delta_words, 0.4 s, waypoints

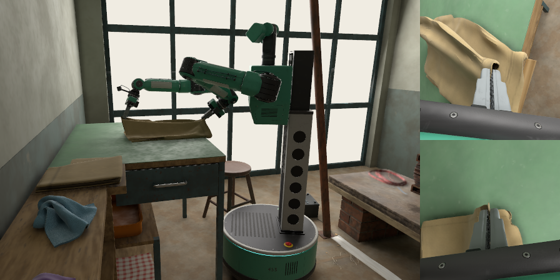R -502 319 1801, -35 88 -33, -37 19 91, 3. L -34 333 1854, -77 64 8, 63 74 24, 2. Base. Camera 1225, 0 25 97, 100 -1 0

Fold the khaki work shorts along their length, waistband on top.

R left 1 down 9 away 6 tipnear 1 ccw 1 close 1 L left 2 down 9 away 2 tipnear 1 cw 1 tipleft 1 close 2 B500500500
